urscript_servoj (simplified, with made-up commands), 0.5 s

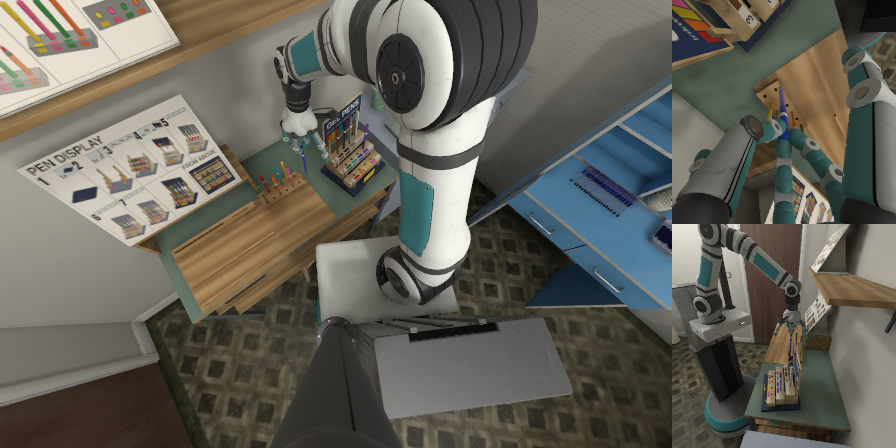R joints -25 18 108 6 54 -103, 502 238 1122, -3 8 -100, -57 82 9, 6, tips 0 -10 146, 90 -30 145, 7 9 146, -7 9 146, -94 -30 143. Torso joints 786. Base. Camera -3 183 1705, 36 -4 -93, -11 -99 0
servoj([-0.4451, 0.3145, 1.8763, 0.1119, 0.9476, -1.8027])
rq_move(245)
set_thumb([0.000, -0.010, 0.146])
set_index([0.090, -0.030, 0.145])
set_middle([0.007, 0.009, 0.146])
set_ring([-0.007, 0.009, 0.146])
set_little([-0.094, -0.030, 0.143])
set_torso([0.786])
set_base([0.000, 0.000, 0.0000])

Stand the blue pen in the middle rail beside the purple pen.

servoj([-0.1855, 0.2347, 1.8710, 0.0975, 0.9963, -1.2804])
rq_move(255)
set_thumb([0.000, -0.003, 0.142])
set_index([0.089, -0.029, 0.145])
set_middle([0.002, 0.004, 0.143])
set_ring([-0.003, 0.004, 0.143])
set_little([-0.091, -0.030, 0.145])
